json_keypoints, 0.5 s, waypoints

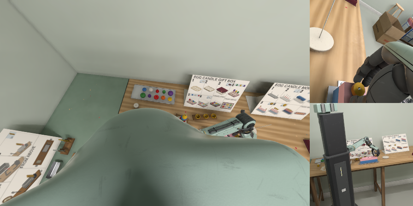R 57 -629 901, 0 0 -100, -73 -69 0, 27, tips 19 32 149, 31 75 150, 8 80 150, -13 48 80. Base. Camera 90 -15 1684, 43 -10 -90, -23 -97 0
{"arm": {"points": [56.2, -629.2, 1021.4, 73.6, -612.7, 901.5, 39.5, -644.9, 901.3], "thumb": [19.3, 31.6, 148.6], "index": [30.5, 74.7, 150.2], "middle": [8.4, 80.5, 150.2], "ring": [-13.2, 48.0, 79.6]}, "base": [0.0, 0.0, 0.000]}

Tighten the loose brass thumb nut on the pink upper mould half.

{"arm": {"points": [57.0, -629.3, 1020.8, 68.4, -626.6, 900.8, 45.4, -631.1, 900.8], "thumb": [21.6, 53.8, 142.5], "index": [28.8, 64.2, 146.2], "middle": [7.4, 70.2, 146.5], "ring": [-13.2, 48.0, 75.6]}, "base": [0.2, 0.0, -0.001]}
